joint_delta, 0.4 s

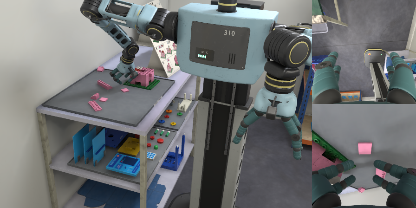R joints -32 106 -104 116 127 45 -7, -163 -544 50, -17 -31 -94, 87 -50 0, 35, tips 19 -26 110, 19 26 110, -19 26 110, -19 -26 110. L joints 106 48 -94 91 -79 98 -47, 504 236 311, 0 0 -100, 0 -100 0, 112, tips 19 66 131, 19 -66 131, -19 -66 131, -19 66 131. Torso joints 739. Base. Camera 1195 275 728, -81 -37 -45, -43 90 2

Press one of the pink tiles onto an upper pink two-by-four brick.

R504487507489514495490501t500500500i500500500m500500500r500500500 L500499500499500500500500 B500500500
